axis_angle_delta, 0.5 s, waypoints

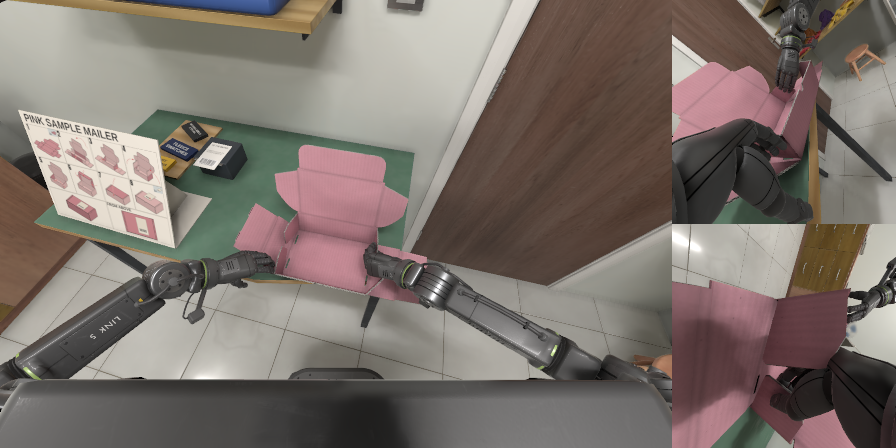R 439 -104 821, 85 0 -52, -9 98 -15, 0, tips 13 33 104, 18 46 105, 3 42 106, -11 40 102, -23 40 92. L 369 194 830, 19 -20 -96, -41 87 -26, 65, tips 12 0 104, 18 -78 106, 3 -79 105, -11 -79 102, -23 -80 90. Base. Head 0 56. Camera 123 1 1437, 56 0 -83, 0 -100 0

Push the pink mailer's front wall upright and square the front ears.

right position: 0.1 -0.4 -0.1; rotation: -0.01 -0.05 1.00 5.3; thumb: -0.4 1.1 -0.4; index: -0.1 -0.6 -0.2; middle: 0.1 -0.5 -0.3; ring: 0.0 -0.1 0.0; little: 0.0 0.0 0.0
left position: -5.0 -2.5 0.0; rotation: 0.01 0.00 1.00 2.9; gripper: 6.6; thumb: 0.0 0.0 0.0; index: 0.1 -0.2 0.0; middle: 0.0 0.0 0.0; ring: 0.0 0.0 0.0; little: 0.0 0.0 0.0
base: 0.0 0.0 0.0
